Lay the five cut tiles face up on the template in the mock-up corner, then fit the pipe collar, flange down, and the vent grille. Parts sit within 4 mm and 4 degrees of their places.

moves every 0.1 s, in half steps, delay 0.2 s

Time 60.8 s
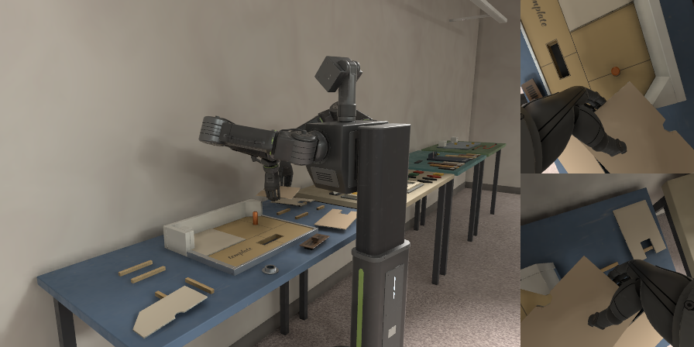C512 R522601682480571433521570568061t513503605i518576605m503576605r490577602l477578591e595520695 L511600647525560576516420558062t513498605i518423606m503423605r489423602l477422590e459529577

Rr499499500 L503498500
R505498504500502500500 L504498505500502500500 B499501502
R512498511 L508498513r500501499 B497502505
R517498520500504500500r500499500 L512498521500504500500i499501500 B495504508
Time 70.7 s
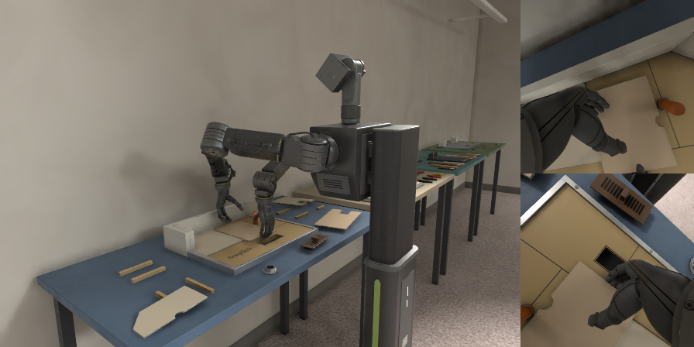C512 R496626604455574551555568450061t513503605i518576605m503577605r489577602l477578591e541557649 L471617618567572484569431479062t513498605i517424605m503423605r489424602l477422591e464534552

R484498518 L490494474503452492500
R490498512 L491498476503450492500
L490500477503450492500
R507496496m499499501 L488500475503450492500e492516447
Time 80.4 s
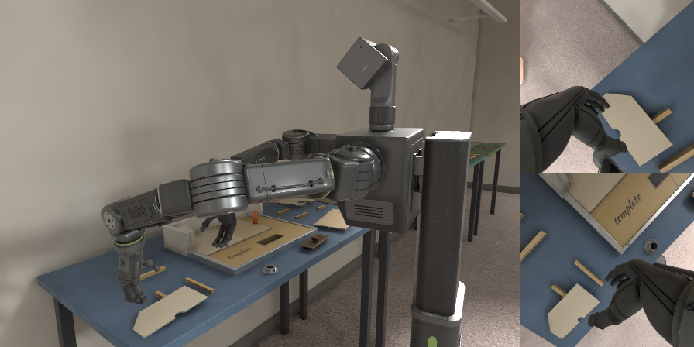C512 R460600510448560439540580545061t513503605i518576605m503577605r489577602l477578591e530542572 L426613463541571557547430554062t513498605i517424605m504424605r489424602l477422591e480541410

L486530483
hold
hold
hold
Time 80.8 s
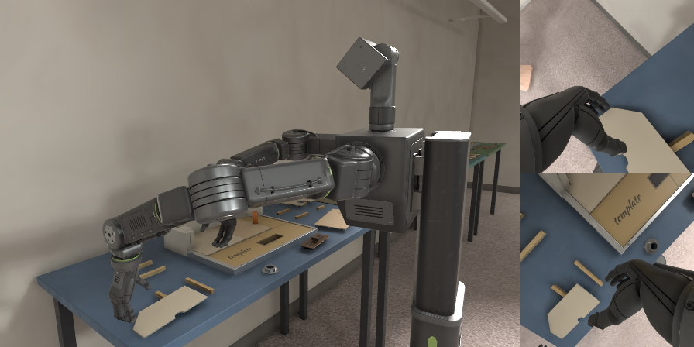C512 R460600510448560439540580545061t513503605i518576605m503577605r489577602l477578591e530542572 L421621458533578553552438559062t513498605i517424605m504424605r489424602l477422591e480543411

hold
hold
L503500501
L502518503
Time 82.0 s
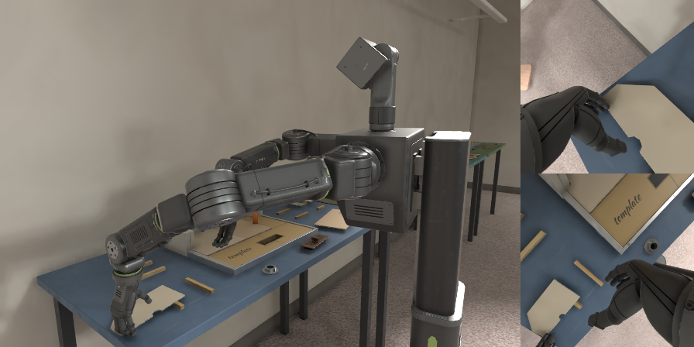C512 R460600510448560439540580545061t513503605i518576605m503577605r489577602l477578591e530542572 L421630459532579553552439560060t513498605i517427605m504424605r489424602l477422591e478547414

L528504529i501494500
L530504531
L530504531i501492500
L530506531i501491499
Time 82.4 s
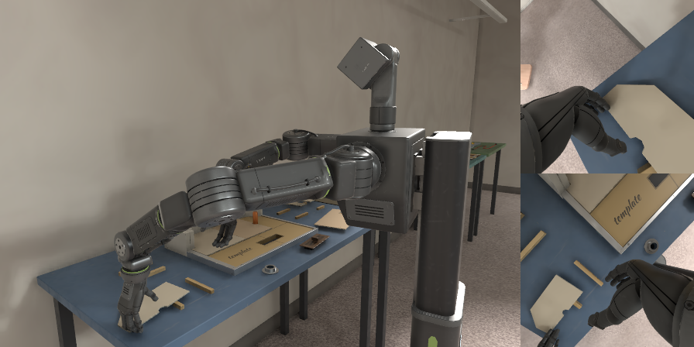C512 R460600510448560439540580545061t513503605i518576605m503577605r489577602l477578591e530542572 L425630463532579553552439560060t513498605i517428606m504424605r489424602l477422591e478546414

L531506533
L531506533i500491499
L531506533i500491499
L532508532i500491499
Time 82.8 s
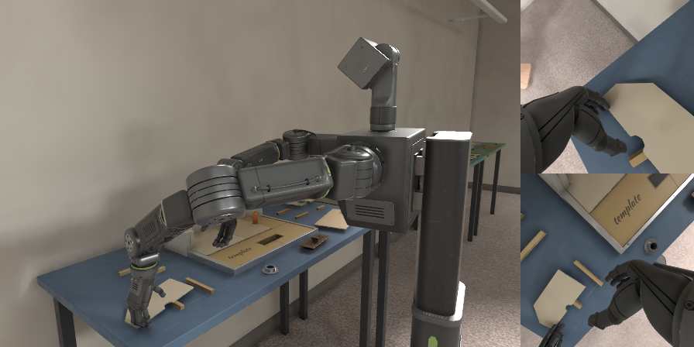C512 R460600510448560439540580545061t513503605i518576605m503577605r489577602l477578591e530542572 L428630467531579552552440560061t513498605i518426605m504424605r489424602l477422591e478545414

L533510533
L534512535i500495500
L533514533e499514506
L523514521i500499501
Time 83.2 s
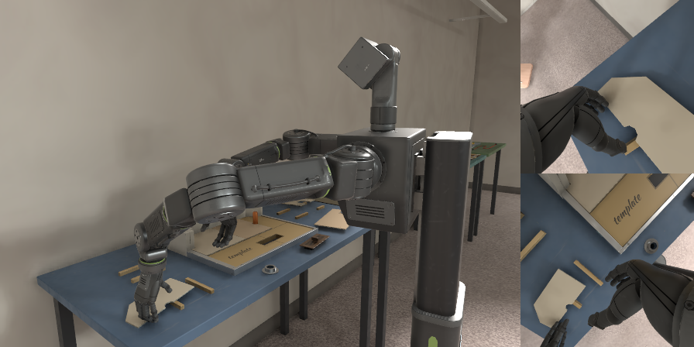C512 R460600510448560439540580545061t513503605i518576605m503577605r489577602l477578591e530542572 L431629471530580552553441561064t513498605i518420604m504424605r489424602l477422591e478544414

L513508509i500501501
L504492500508500490500i500503501
L502470496511500488500
L500454496511500488500i500502501
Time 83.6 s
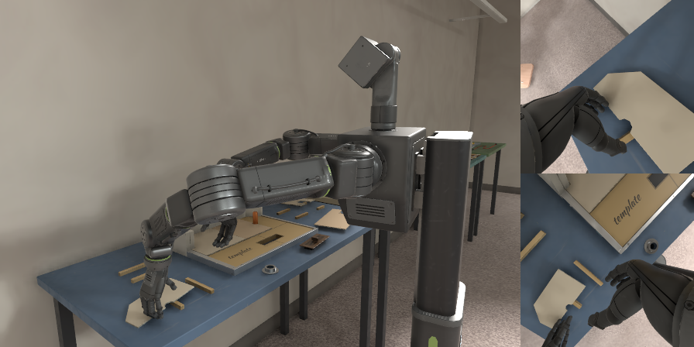C512 R460600510448560439540580545061t513503605i518576605m503577605r489577602l477578591e530542572 L433629473530580551553441561064t513498605i518420605m504424605r489424602l477422591e477545414

L500446493511500491500i500503501
L502458496i500503500
L503476498
hold
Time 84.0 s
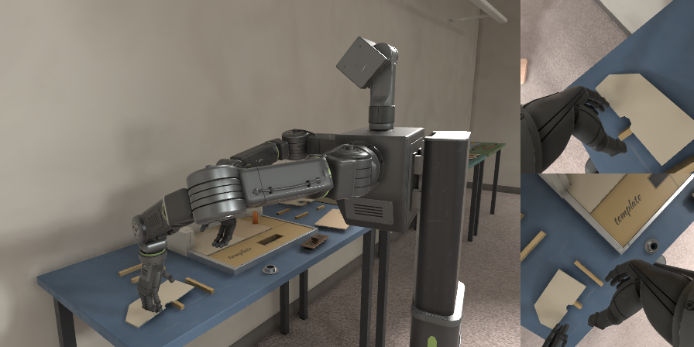C512 R460600510448560439540580545061t513503605i518576605m503577605r489577602l477578591e530542572 L433623473534576556550435558063t513498605i518422606m504424605r489424602l477422591e479544412

hold
hold
hold
L480498494498496501500
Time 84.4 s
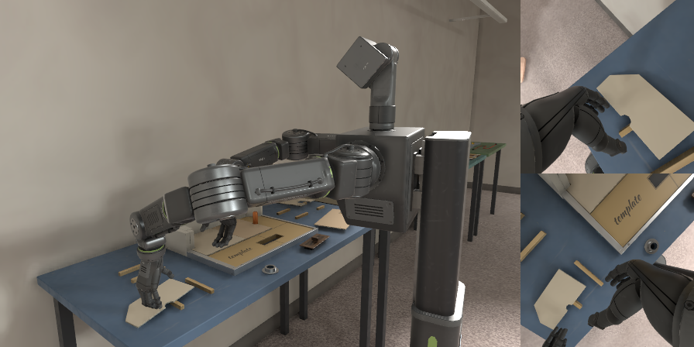C512 R460600510449560439540580545061t513503605i518576605m503577605r489577602l477578591e530542572 L433621472535575557549434557062t513498605i518424605m504424605r489424602l477422591e480543411

L452500488498492504500
L424502482494488506500
L409504478494486506500
L416502481494486506500
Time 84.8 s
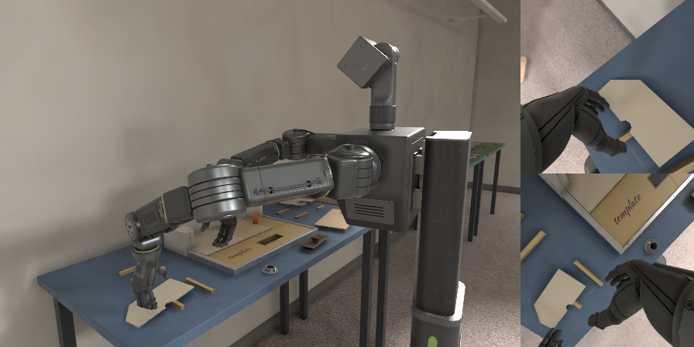C512 R460600510448560439540580545061t513503605i518576605m503577605r489577602l477578591e530541572 L429621471533575557548435558062t513498605i518424605m504424605r489424602l477422591e479544412

L431500485494488506500
L459500491
L481498496
hold
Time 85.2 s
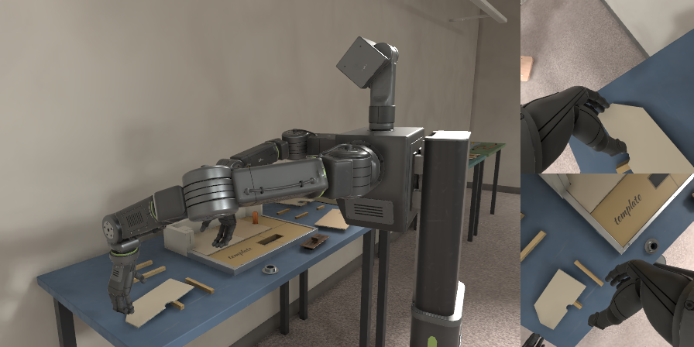C512 R460600510449560439540580545061t513503605i518576605m503577605r489577602l477578591e530541572 L415622468528578557545438564062t513498605i518424605m504424605r489424602l477422591e475545419

L502498499500498500500
L503498501
hold
hold
L503520501
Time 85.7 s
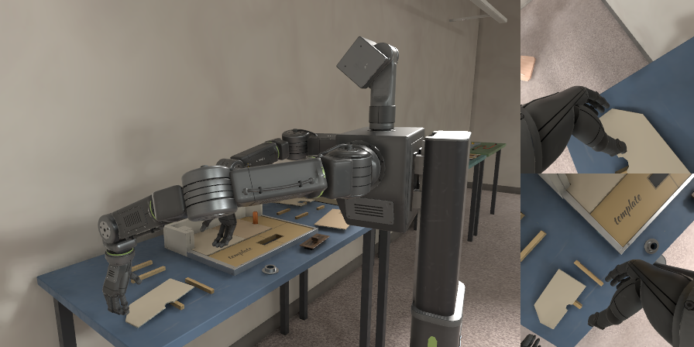C512 R460600510448560439540580545061t513503605i518576605m503577605r489577602l477578591e530541572 L413622468526578557545438565062t513498605i518424605m504424605r489424602l477422591e474546421

L503538501
L503548501
L503542501
L505530504499498503500
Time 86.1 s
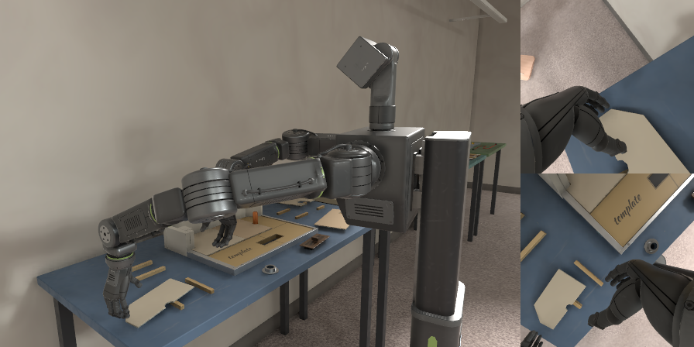C512 R460600510448560439540580545061t513503605i518576605m503577605r489577602l477578591e530541572 L413625468526578557545438565062t513498605i518424605m504424605r489424602l477422591e474547422

L511520510
L515510516
L520504523
L522500526500500500500m499500500
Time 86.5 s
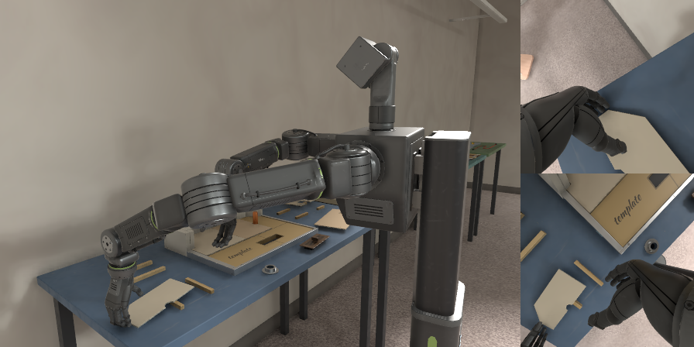C512 R460600510449560439540580545061t513503605i518576605m503577605r489577602l477578591e530541572 L414631469525578557545438565062t513498605i518424605m504424605r489424602l477422591e474550424

L524500530e497492509
L522500531
L523500533
L523498533
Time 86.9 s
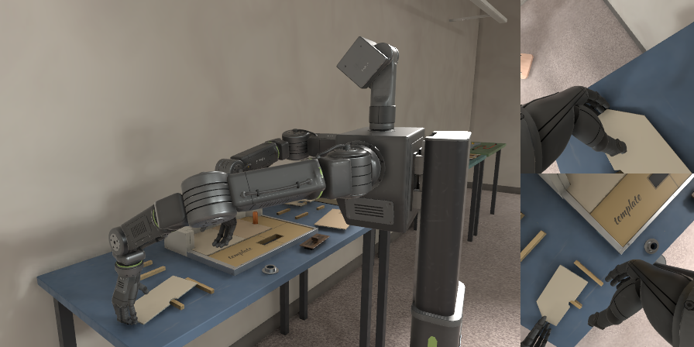C512 R460600510448560439540580545061t513503605i518576605m503577605r489577602l477578591e530542572 L416631472525579557545439565062t513498605i518424605m503424605r489424602l477422591e474549424

L525498531
L524498530
L524500530
L525500531m500499501
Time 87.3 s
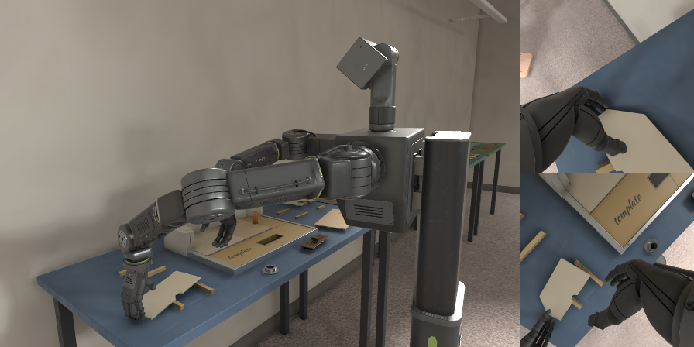C512 R460600510449560439540580545061t513503605i518576605m503577605r489577602l477578591e530542572 L420631477525579556545439565062t513498605i518424605m503424605r489424602l477422591e473548425

L523500533
L523500533
L521498529
L515496516
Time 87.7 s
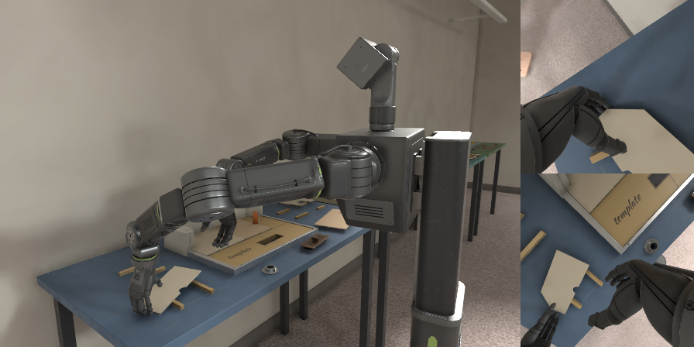C512 R460600510448560439540580545061t513503605i518576605m503577605r489577602l477578591e530542572 L423631482525579556545439565062t513498605i518424605m503424605r489424602l477422591e473548426

L508492505m500501501
L502474496505500497500m500502501
L497456492508500495500m499503500
L496444491510500493500
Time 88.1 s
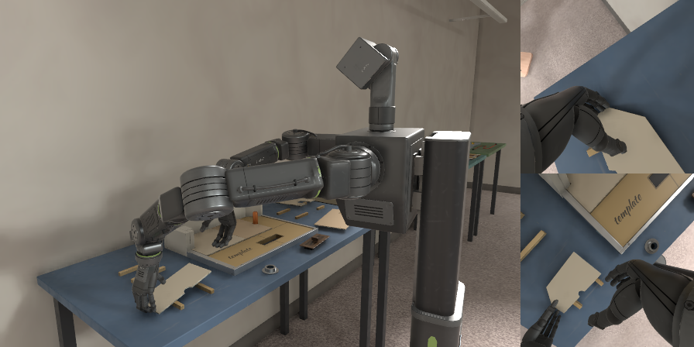C512 R460600510449560439540580545061t513503605i518576605m503577605r489577602l477578591e530542572 L424630484525579556545439565063t513498605i518424605m504421606r490423602l477422591e472547427

L499448491508500495500m499502500
L498460494507500496500
Lm500500499r500499500
Lm500499500
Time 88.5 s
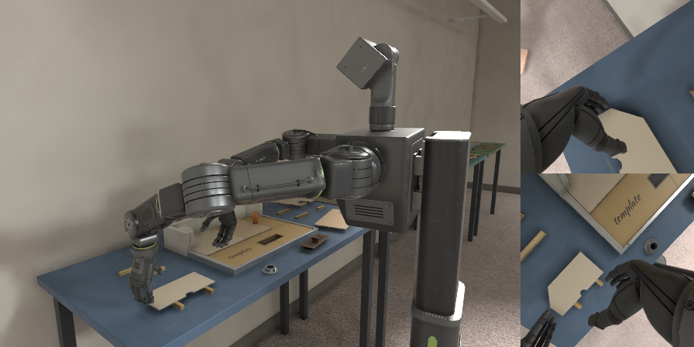C512 R460600510448560439540580545061t513503605i518576605m503577605r489577602l477578591e530542572 L424623483527575560543435562062t513498605i518424605m503424606r489424602l477422591e474545424

L503496501
hold
hold
L503474501
R504496502500502500500 L504446500500504500500
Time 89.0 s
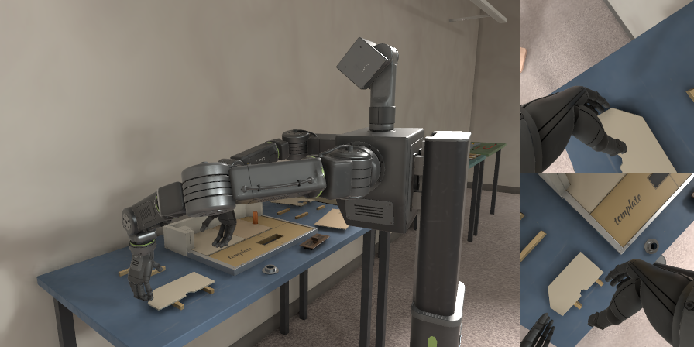C512 R460600510449560439540580545061t513503605i518576605m503577605r489577602l477578591e530542572 L423621483528574561542434562062t513498605i518424605m503423606r489423602l477422591e474544423

R504494502 L505410497499508498500
R502494503500504500500 L510390489500512493500e507458486
R498498508 L523400469505518482500
R493502512500500500500 L536428448512524471500
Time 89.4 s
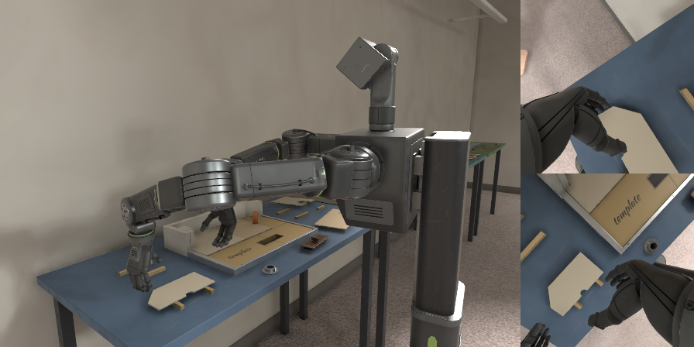C512 R460600510448560439541580545061t513503605i518576605m503577605r489577602l477578591e530542572 L424612482530574560544434561062t513498605i518424605m503423606r489423602l477422591e475542421

R492504513 L540460441517526470500
R491504508 L537482447517522475500e513498472
R494504506500498500500 L526494467512514482500
hold
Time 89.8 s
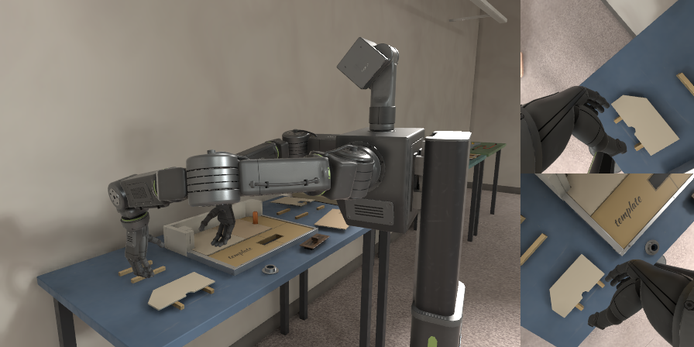C512 R459600512448560440541580545061t513503605i518576605m503577605r489577602l477578591e530542572 L429601475546566559541425552062t513498605i518424605m503423606r489423602l477422591e477538415

hold
R504498502
L504498500
hold
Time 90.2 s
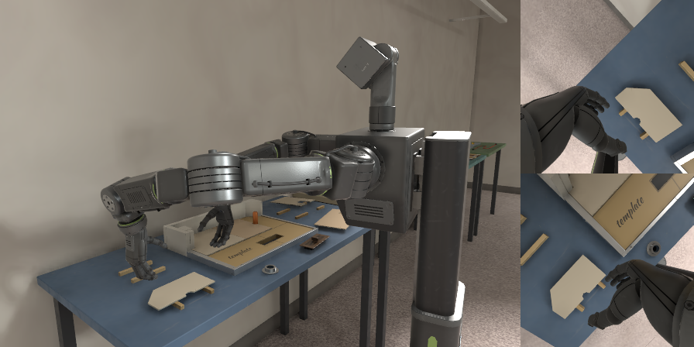C512 R458601512449561439541580545061t513503605i518576605m503577605r489577602l477578591e530543572 L431601472553560560539420547062t513498605i518424605m503423606r489423602l477422591e478538413

hold
hold
L504498500
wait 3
B501500500
B508499500
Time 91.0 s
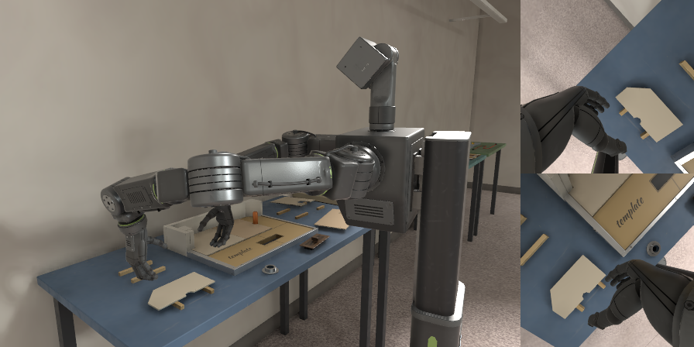C512 R458600512449561439541580545061t513503605i518576605m503577605r489577602l477578591e530542572 L431601472553560560538420547062t513498605i518424605m503423606r489423602l477422591e479538413

B519497499
B528495498
B529494498
B522496498
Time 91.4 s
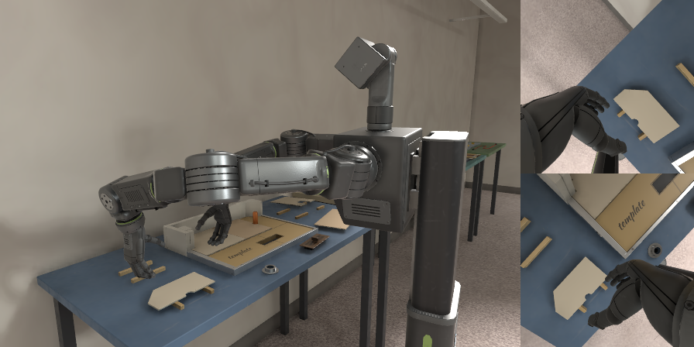C512 R455600515448561439540580545061t513503605i518576605m503577605r489577602l477578591e527543574 L428600474553560560539420546062t513498605i518424605m503423606r489423602l477422591e476538415

hold
hold
hold
hold
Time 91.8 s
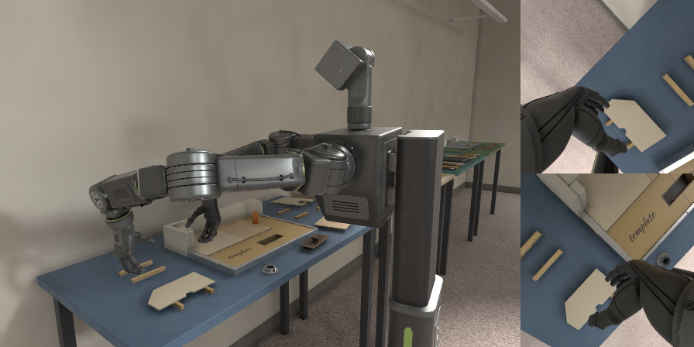C512 R447601522448560439541580544061t513503605i518576605m503577605r489577602l477578591e521542581 L421601482553560559538420547062t513498605i518424605m503423606r489423602l477422591e469538422

hold
hold
hold
hold
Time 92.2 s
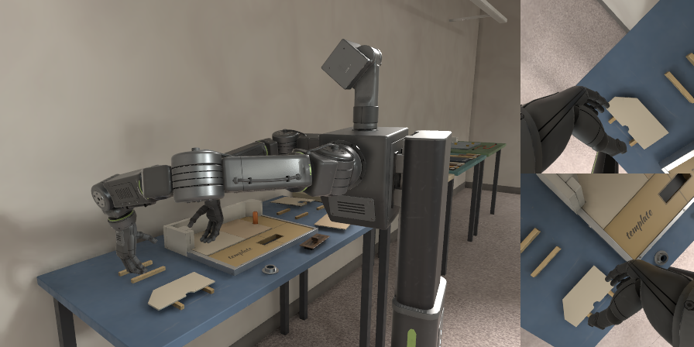C512 R449601521448561439541580545061t513503605i518576605m503577605r489577602l477578591e521543580 L422601480553560559539420547062t513498605i518424605m503423606r489423602l477422591e469538421

hold
hold
hold
hold
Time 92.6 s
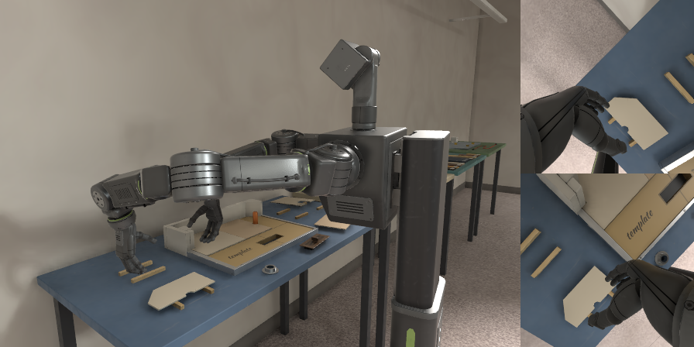C512 R449600521448561440541580545061t513503605i518576605m503577605r489577602l477578591e521542580 L422600480553560560539420546062t513498605i518424605m503423606r489423602l477422591e469538421

hold
R504524499 L504522499
R504550499e498552494 L504550499
R504580499e502584492 L503580501
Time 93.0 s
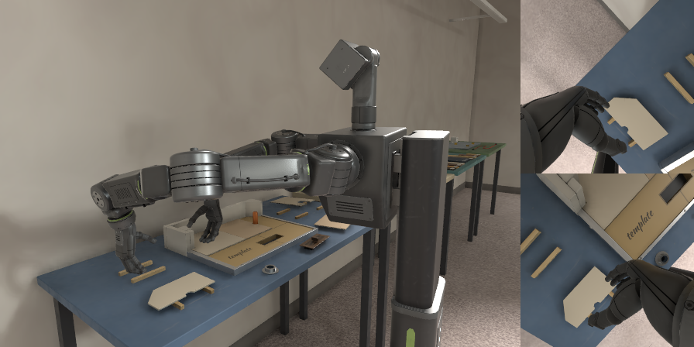C512 R449601521448561439541580545061t513503605i518576605m503577605r489577602l477578591e521543580 L422601481553560559539420547062t513498605i518424605m503423606r489423602l477422591e469538421

R503594501e508602490 L501594502
R503590501e510594486 L501588502
R503572501 L503570501501500502500
R504544499 L504544499
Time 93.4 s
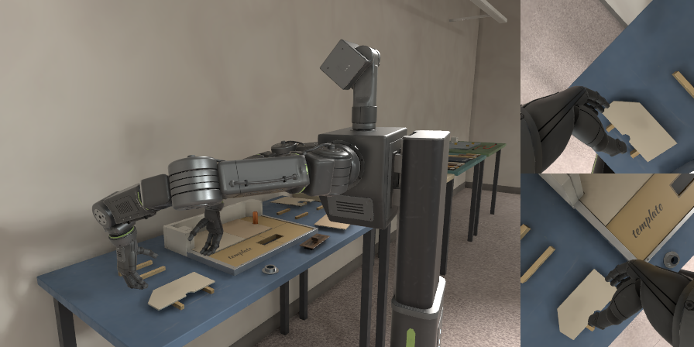C512 R449613521449561439541580545061t513503605i518576605m503577605r489577602l477578591e521552579 L422613481553560559538420546062t513498605i518424605m503423606r489423602l477422591e468541423

R504522499
L503506501
hold
hold
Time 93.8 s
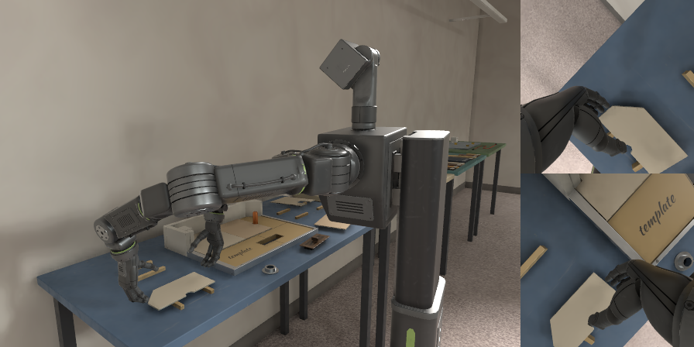C512 R449620521448561439541580545061t513503605i518576605m503577605r489577602l477578591e522561578 L422620480553560560539420546062t513498605i518424605m503423606r489423602l477422591e467545425

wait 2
R501516497 L506516501
R499532496499500503500e502530484 L508532504500502500500
R498542497e504542481 L508542504
R499542498e504542481 L506540506
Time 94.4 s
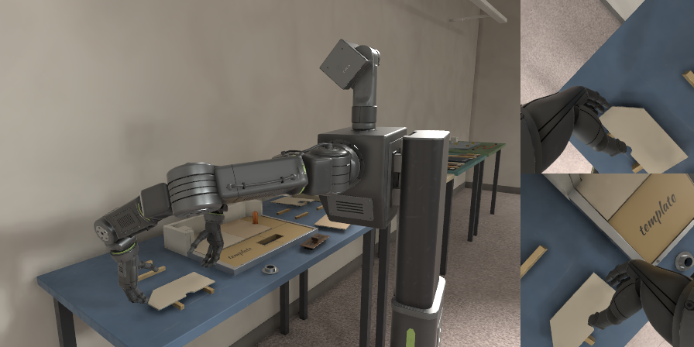C512 R449621521448560439541580545061t513503605i518576605m503577605r489577602l477578591e522561578 L422621481553560560539420546062t513498605i518424605m503423606r489423602l477422591e467545426

R499534498 L505534504
R499528496 L508528504
R496520491 L510518508
R494510487 L515508512
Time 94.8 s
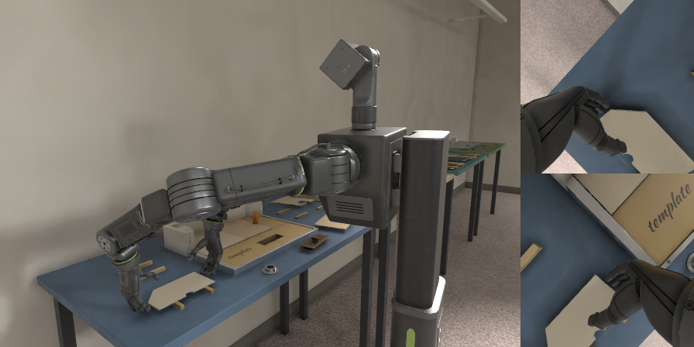C512 R448628520448560439540580545061t513503605i518576605m503577605r489577602l477578591e523567575 L422628481554560559539420546062t513498605i518424605m503423606r489423602l477422591e466548428

R490504485 L518504517
R487502484 L518502517
L513502513m501498499
R495502492m501502501
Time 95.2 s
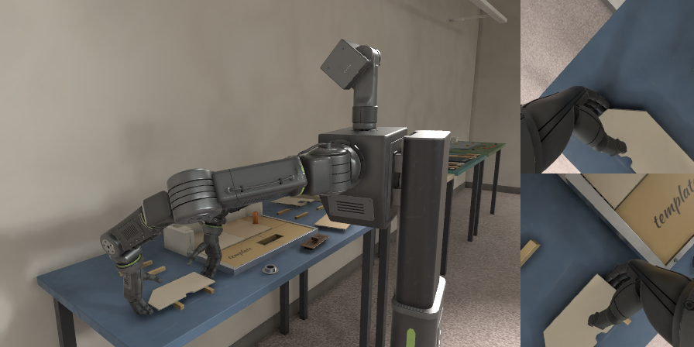C512 R447630519448560440540580545060t513503605i518576605m503575605r489577602l477578591e522569572 L424630483553561559540420546061t513498605i518424605m503425606r489423602l477422591e465549429

Rm501503501 L506502506
Li499499500m501496500
L505502504
Rm500503500
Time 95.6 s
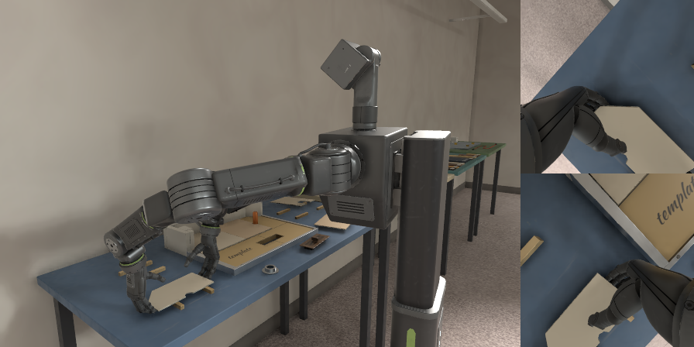C512 R445630517448561440540580545060t513503605i518576605m503575605r489577602l477578591e522568569 L425630484553561559540421546061t513498605i518424605m503426605r489423602l476422591e465549429

R500500500r501500500 L504500502m500496501
R500488500m500504500r501499500 L504488502m500495501
R502474499 L504474502
R502456499 L504456502i500499500r500501500
R504436499i500500501m500499500 L504436499m500501500
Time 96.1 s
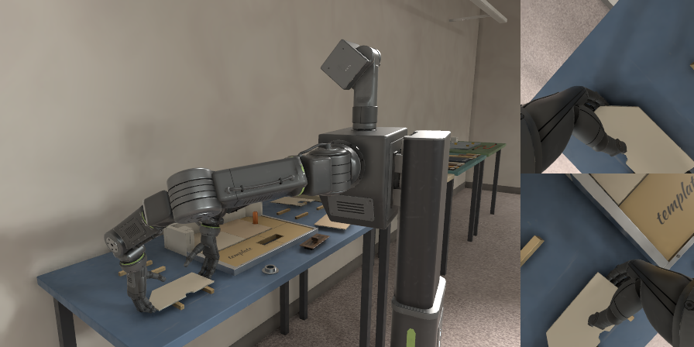C512 R445629517448560440540580545062t513503605i518577605m504577606r490577602l477578591e521568569 L425629484553561559539421546063t513498605i517423605m503423606r489422602l476422591e465549429

R506410498 L507408500
R511388502500502500500m500498500e493436526 L509388506500502500500m500503500e508454480
R535384513500514500500e501422549 L519384526500514500500i500501501
R566396524500526500500i500498500e518412574 L533396547500528500500
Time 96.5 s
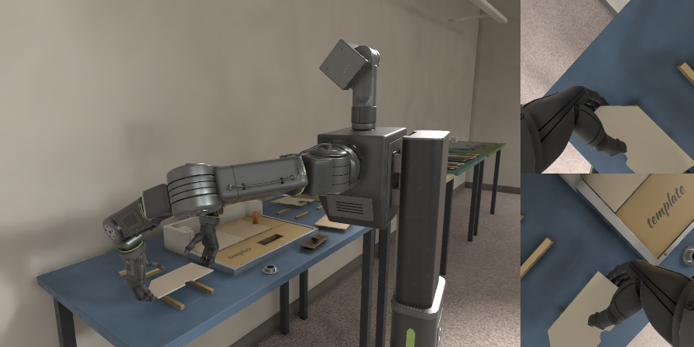C512 R445619517448560440540580545062t513503605i518578606m504578606r490577602l477578591e521564572 L425619484553560559539420546063t513498605i517422605m503422606r489423602l476422591e467545425

R600428535500542500500r499499500e533422591 L552426576500542500500i501502500l501500500
R623456541499552498500e543438591 L564452594499552498500
R633476542499558498500 L572472606499558498500r501502501e474474574
R629484540499556498500e544456567 L572480603500558500500e473478582
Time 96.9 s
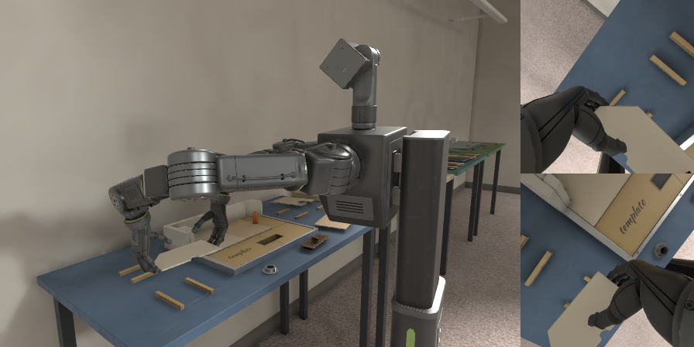C512 R455604521439560448546580538061t513503605i518576606m504577606r490577602l477578591e523551583 L430604492561561550546420539062t513498605i518423606m503424606r489423602l477421590e467538425

R607488532499548498500r500499501e533454547 L565486589500548500500e479480574
R585492523499536498500e525464534 L552490569500536500500i499500500r500501500
R552494514499524498500e515476516 L532492541502522499500l499500500
L518496520
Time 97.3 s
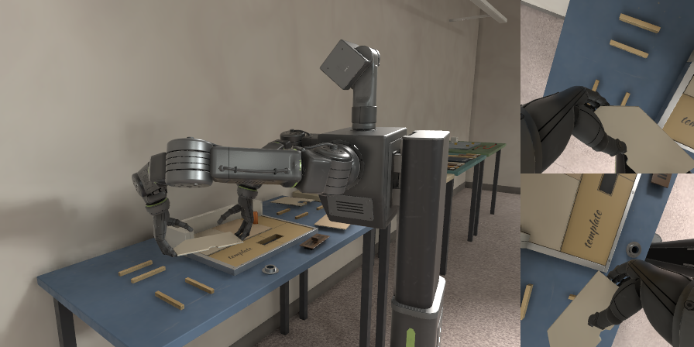C512 R473601527426559468555580523061t513503605i518576606m504577606r489577602l477578591e530544595 L442601507574561530555421525062t513498605i518424605m503424606r490424603l477422590e463534437

Rr500500499
hold
Lr499500499
hold
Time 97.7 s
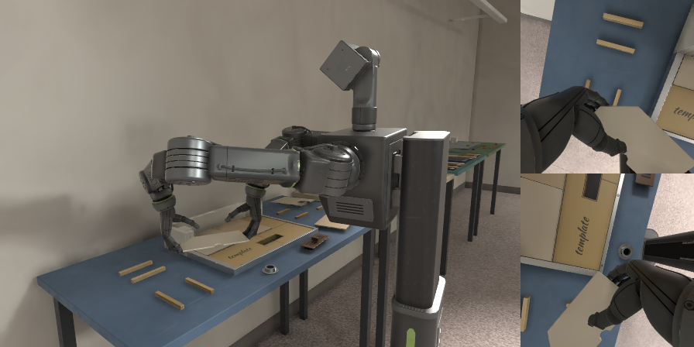C512 R478600529424560474557580518061t513503605i518576606m504577606r489577602l477578591e532540597 L444600510576560525557420520062t513498605i517424605m503424606r490424603l477423591e462534441

B502498496
B508493486
B515487471
L501500509498500501500 B523480456
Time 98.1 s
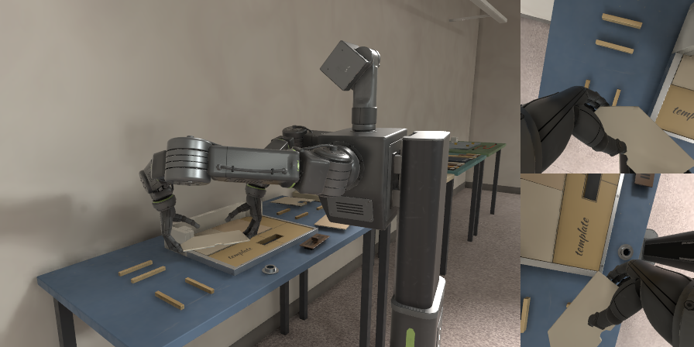C512 R478600530424560474557580518061t513503605i518576606m504577606r489577602l477578591e532540597 L444600512576560524557420519062t513498605i517424605m503424606r489424602l477423591e462534441

Lr501500500 B529473444
Ri500499500 B534468435
Ri500500499 Lr501500501 B536465428
B538464425
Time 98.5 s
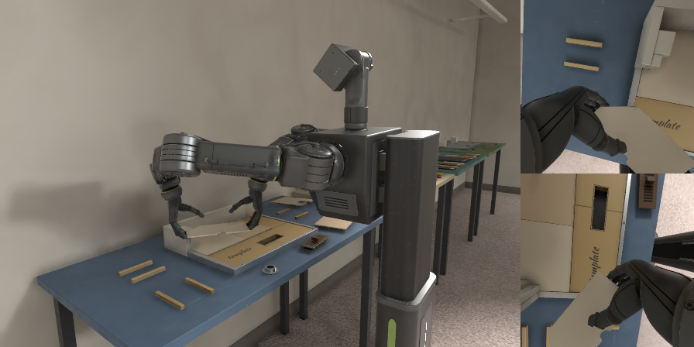C512 R480601557421560485559580510061t513503605i518576606m504577606r489577602l477578591e541541614 L444601543579560514559420512062t513498605i517424605m503424606r489423602l477423591e453534467

B538464425
B536465428
Ri500500501 L504498498 B533468434
B528473443
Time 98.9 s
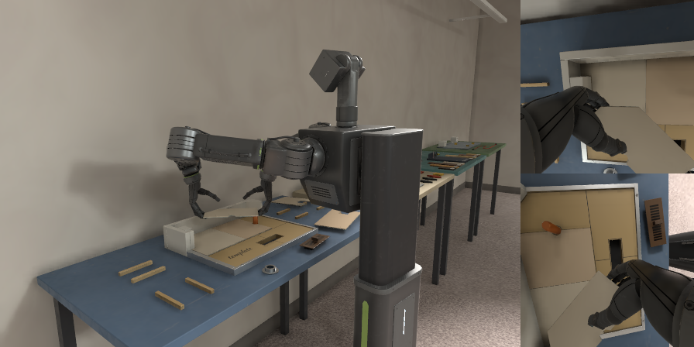C512 R491601598420560502560580497061t513503605i518576605m504577606r489577602l477578591e562540640 L453600593580560496560420499062t513498605i517424605m503424606r490423603l477423591e446534515

Rr501500501 Lr499500500 B523479454
B516486468
Li501500500 B509493484
Rr500499500
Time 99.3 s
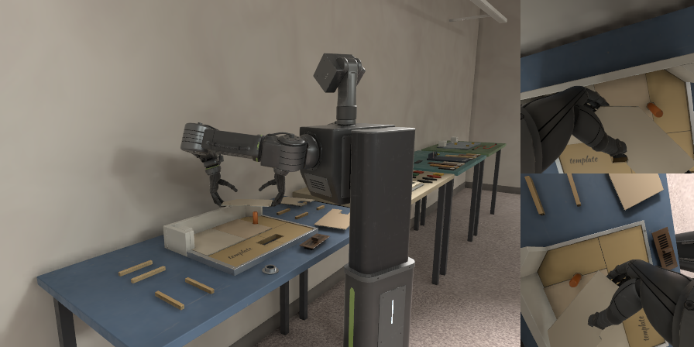C512 R505601626421560514558580487062t513503605i518577605m504577606r490578602l477578591e583540656 L467600626578560484560420490062t513498605i517423605m503424606r490423603l477423591e447534553

Ri500499500 Lr500501499
hold
hold
Ri500499500 Li499500500
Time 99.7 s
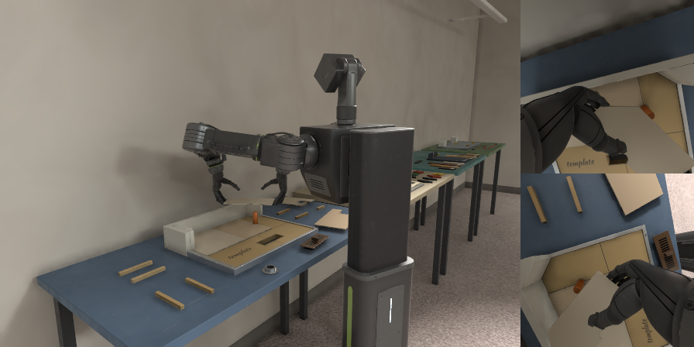C512 R506600627421560516558580487062t513503605i518577605m504577606r490577603l477578591e587540659 L468600628578560483559420488062t513498605i518423605m503424606r489423602l477423591e448534560

Lr501500500
hold
Ll500499500
Ri499499500
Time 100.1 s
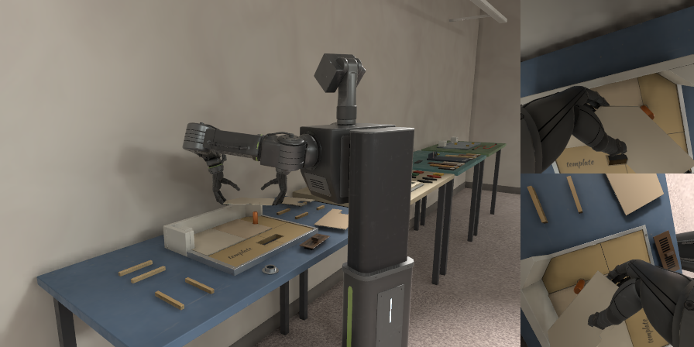C512 R506601628421560516558580487061t513503605i518576605m504577606r490577603l477578591e587540659 L468601629578560483559420489062t513498605i517423605m503424606r489423602l477423591e448534560

Lr500501501
hold
hold
hold
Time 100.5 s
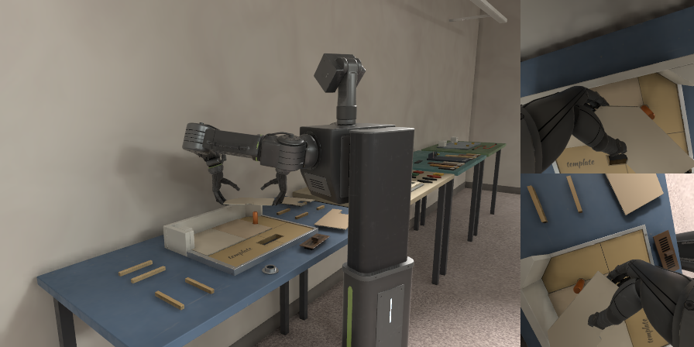C512 R506600628421560516558580487061t513503605i517576605m504577606r490577603l477578591e587540659 L468600629578560483559420489062t513498605i517423605m503424606r490423602l477422591e448534560

R526500497500512500500i500499500e508484502 L529500514502512501500
R552502494503526499500e516470503 L557502533502526501500e523488558
R581506493503540499500i501499500e522460504 L594506553502542501500e540488591
R599508493503550499500e521450502 L618508567503550499500e555490610
